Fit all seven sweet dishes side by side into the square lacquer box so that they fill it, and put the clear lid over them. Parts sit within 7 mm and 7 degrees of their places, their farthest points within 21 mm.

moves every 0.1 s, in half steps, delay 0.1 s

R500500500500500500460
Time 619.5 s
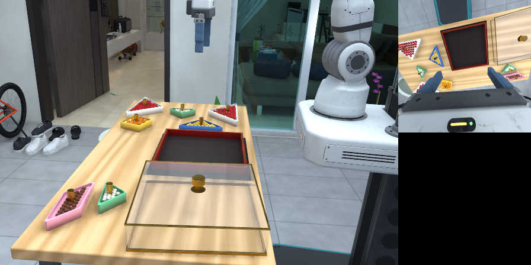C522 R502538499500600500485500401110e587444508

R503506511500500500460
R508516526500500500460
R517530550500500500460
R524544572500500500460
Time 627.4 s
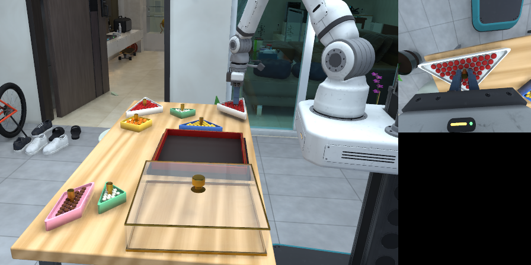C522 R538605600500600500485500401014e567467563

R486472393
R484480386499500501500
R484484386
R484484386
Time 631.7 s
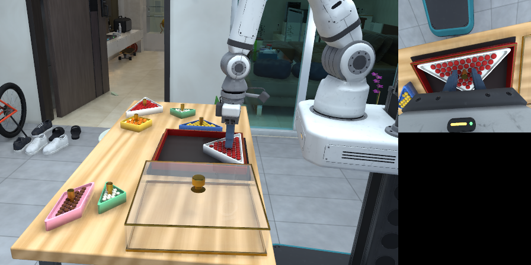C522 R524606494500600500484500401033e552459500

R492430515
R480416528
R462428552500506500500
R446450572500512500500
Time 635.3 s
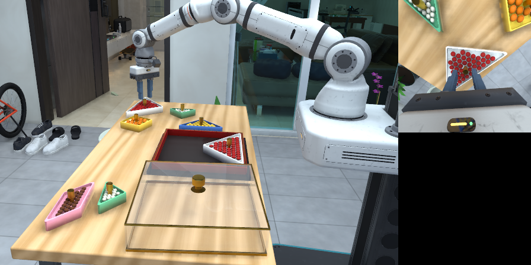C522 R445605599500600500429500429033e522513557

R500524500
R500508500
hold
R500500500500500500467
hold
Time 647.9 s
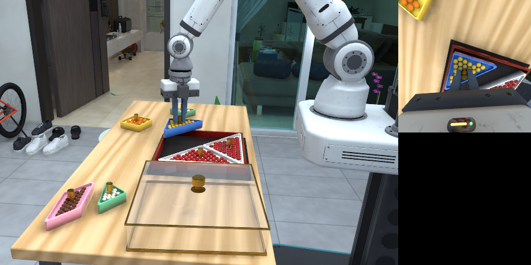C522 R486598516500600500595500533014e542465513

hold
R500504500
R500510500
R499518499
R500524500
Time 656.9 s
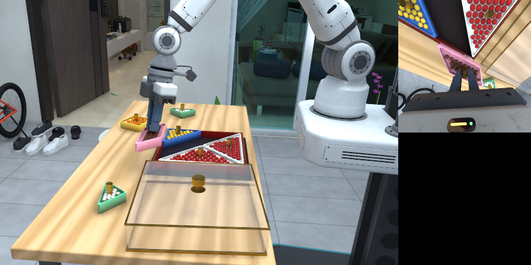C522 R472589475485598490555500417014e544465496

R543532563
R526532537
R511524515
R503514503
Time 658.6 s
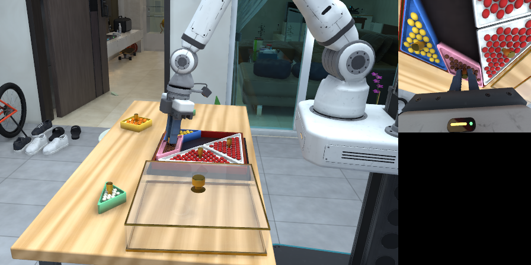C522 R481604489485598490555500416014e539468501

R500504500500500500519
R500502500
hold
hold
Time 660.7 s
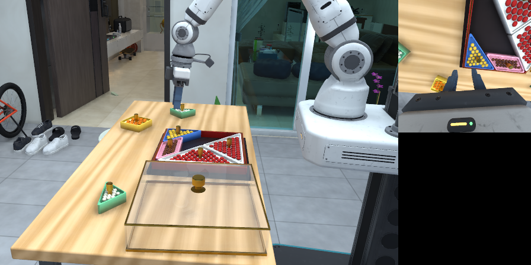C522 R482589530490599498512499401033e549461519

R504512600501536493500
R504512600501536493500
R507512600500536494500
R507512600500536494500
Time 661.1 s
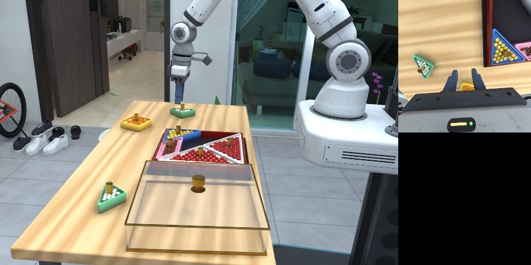C522 R483592551495600500485499401033e546464530

R504510600500536494500
R504512600500534494500
R504514600500530494500
R505518590500518497500
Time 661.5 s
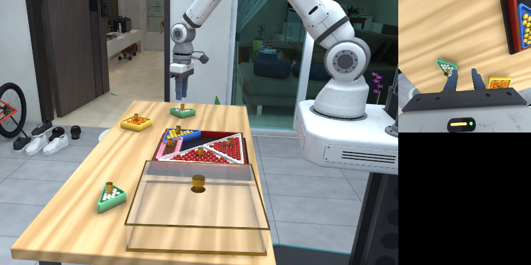C522 R484595573499600500460500408033e544470541

R504522573500508500500
R502520548
R501516525
R500510508
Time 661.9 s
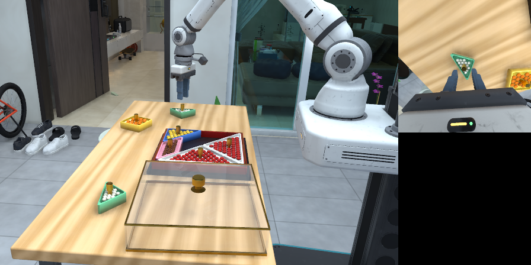C522 R484599586500600499455499411033e542476550

R500506500
hold
hold
hold
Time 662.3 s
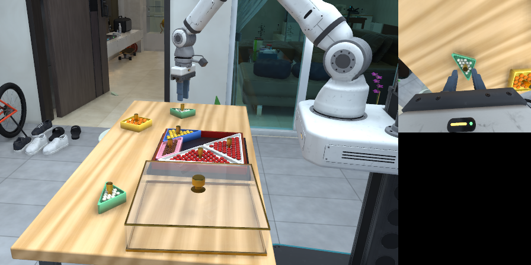C522 R484600587500600500455500411033e542477551

hold
R500518497
R500534497
R500544497
R500538500
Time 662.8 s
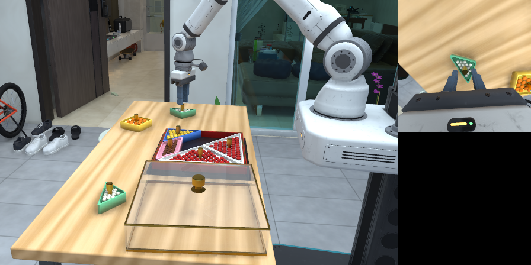C522 R484605586500600500455500411033e540479552

R500524500
hold
hold
R501498499500500500467
hold
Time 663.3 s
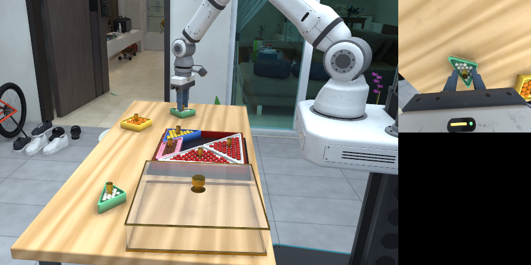C522 R484609586500600500455500411033e538482553

hold
hold
hold
hold
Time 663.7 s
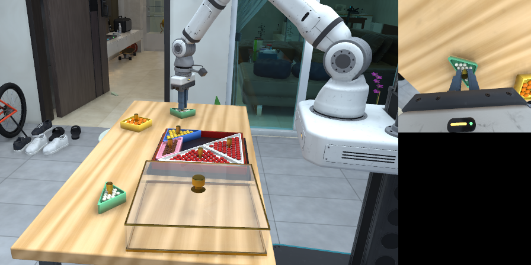C522 R484609586500600500455500411014e538482553

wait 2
R504484493
R510470480
R523462453
R536464430
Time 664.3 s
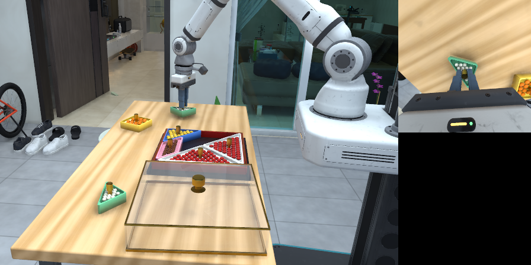C522 R485606584500600500455500411014e540479551

R544468416
R548476408
R549482407
R548482408
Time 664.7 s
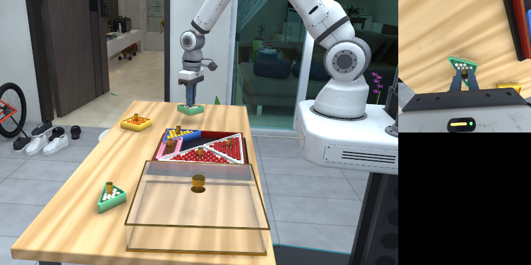C522 R494600568500600500455500411014e546468541

R548482408499502499500
R547482405
R547484405
R547484405500500500500
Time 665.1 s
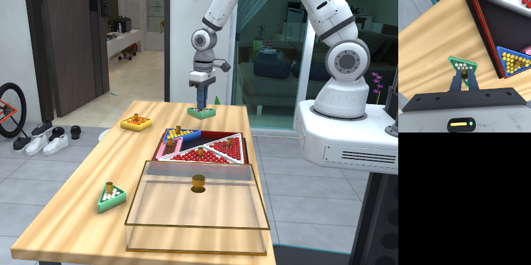C522 R504596548500600500454500411014e553460530

R549486407
R548488408
R543498420
R533508436
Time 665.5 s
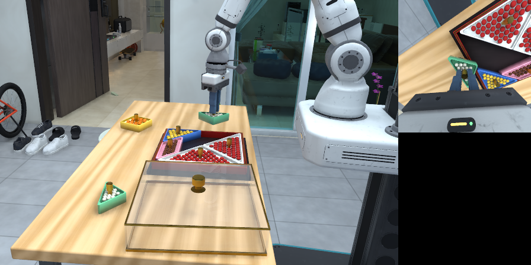C522 R515593528500600501454500411014e560454519

R519514461
R509514481
R503510494
R499506499
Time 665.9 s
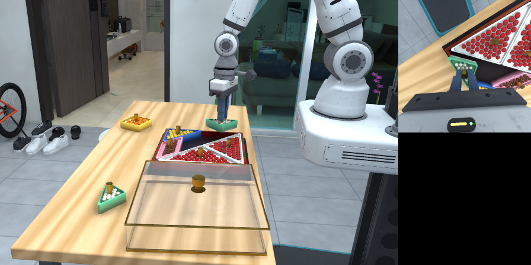C522 R520596519500600500454500411014e560453515

R500502500
hold
hold
hold
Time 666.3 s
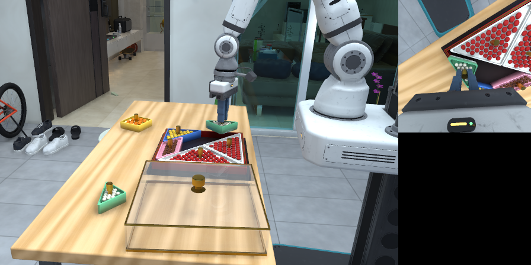C522 R520597519500600500454500411014e559454515

R500506500
R501512499
R501520499
R500524500
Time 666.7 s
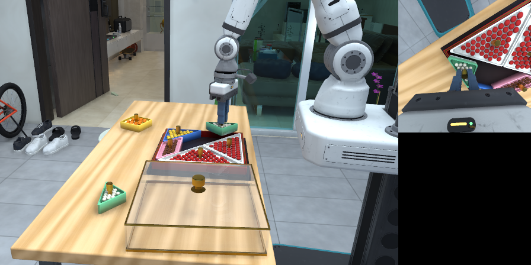C522 R520599518500600500454500411014e557455515

R501526501
R503524503
R504520504
R504514504
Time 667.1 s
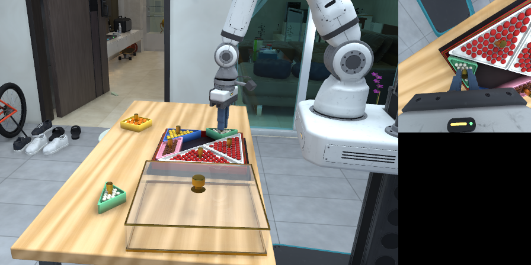C522 R520604519500600500454500411014e553458516

R503510503
R503506500500500500519
hold
hold
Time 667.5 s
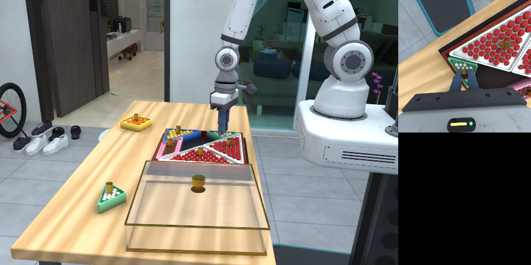C522 R521606519500600500454500411018e551459516

R500500500
hold
hold
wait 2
R500480500
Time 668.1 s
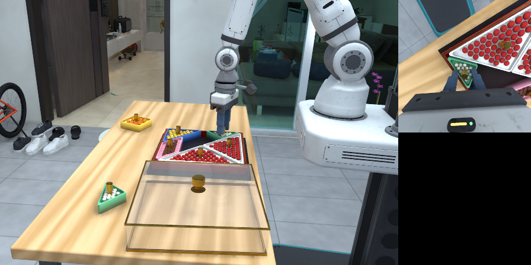C522 R521606519500600500454500411033e551459516

R499458499
R492432488
R482420475500502500500
R464428454500504500500
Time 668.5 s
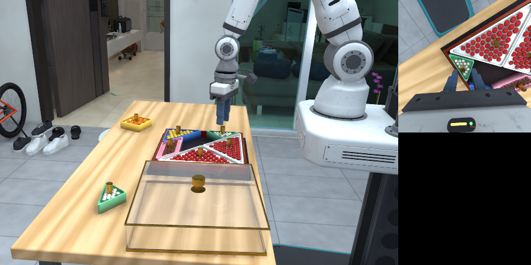C522 R520596518500600500454500411033e558455515

R450450433500508500500
R438478420500512500500
R435498414499512499500
R435508414499512499500
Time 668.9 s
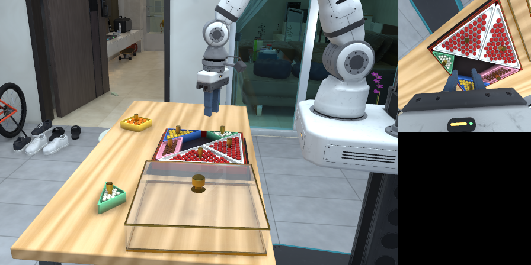C522 R509587503500600501448500415033e563452508

R435510414499514501500
R435512414499514501500
R435512414499512501500
R432512414499512501500
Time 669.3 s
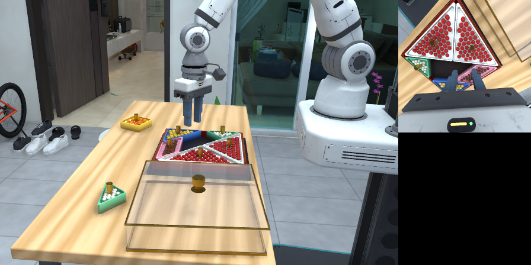C522 R495589485500600500440500420033e554458499

R435510414500514500500
R435510414500514500500
R435510414499512501500
R433510416499512501500
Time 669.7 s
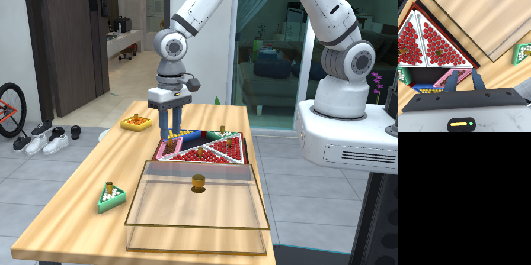C522 R481591467500600501433501426033e544466490

R433510416499514501500
R435510414499514501500
R435510414497512500500
R436512416499512501500
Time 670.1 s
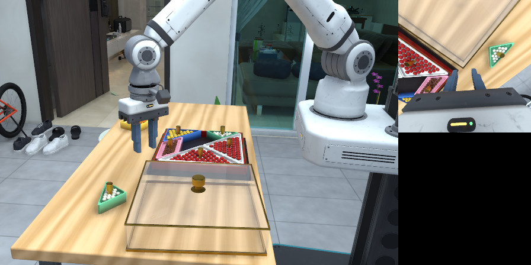C522 R467593448500600500426500433033e536477480

R436514418500510500500
R445518426500506500500
R454520440
R470518462
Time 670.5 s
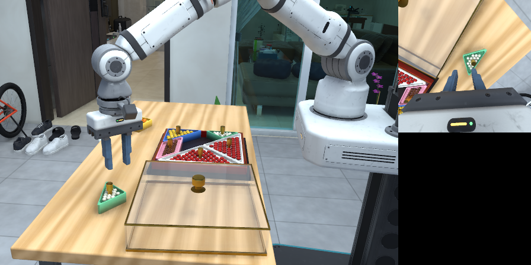C522 R455597432501600501422501438033e528493471

R485514481
R495510493
R499506499
hold
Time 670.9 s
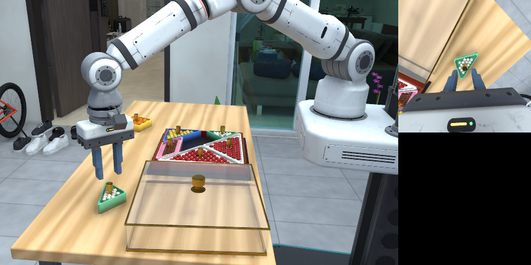C522 R452600428500600500422501438033e525500468

hold
hold
hold
R501516499
R503534500
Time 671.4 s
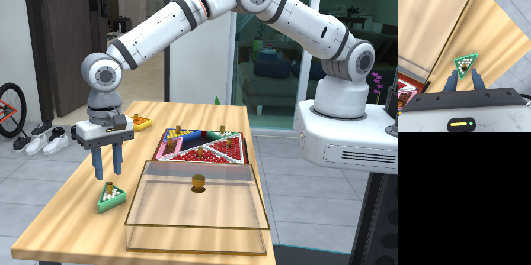C522 R452601428500600500422500438033e525501468

R503544500
R500540500
R500522500
R500508500
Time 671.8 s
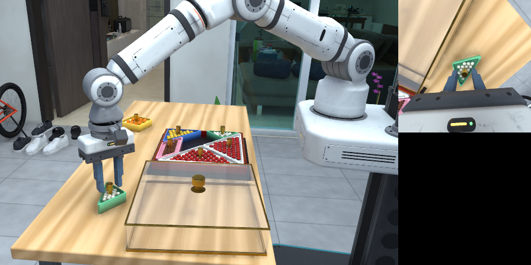C522 R452609428500600500422500438033e523504467

hold
R500500500500500500467
hold
hold
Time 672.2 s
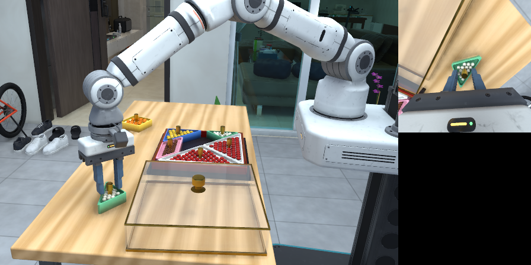C522 R452609428500600500422500438032e523505467

hold
hold
hold
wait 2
R501478501
